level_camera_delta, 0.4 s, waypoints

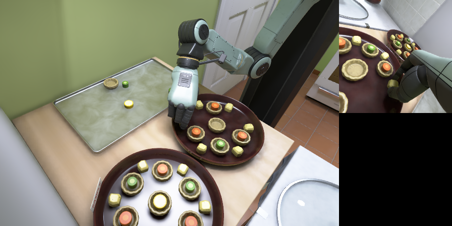R 79 476 437, 0 100 -4, -21 -4 -98, 11, tips 20 34 149, 21 75 150, 8 53 81, -13 50 71. Base. Camera 511, 5 71 70, 100 -7 0

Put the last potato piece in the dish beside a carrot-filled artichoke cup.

R500505500500500500502t500499500i500501500m500500500r500500500 B500500500
